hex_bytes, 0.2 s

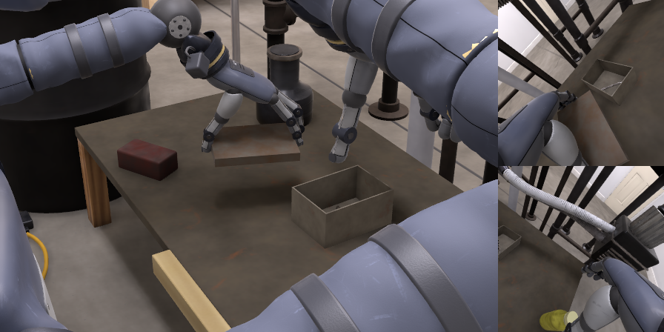R 129 375 711, 0 100 0, 88 0 47, 96, tips 15 -12 123, 21 106 124, 4 106 125, -13 107 122, -28 104 102. L -5 588 1096, -1 100 0, -99 -1 -17, 96, tips 15 22 118, 21 -115 119, 4 -114 120, -13 -115 117, -28 -107 100. Camera 683, -1 50 87, 100 2 0

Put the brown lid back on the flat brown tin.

80080080080080080000080080080080080080080080080080080080080080080097665E7E88017EA653000800800800800800800800800800800800800800800800
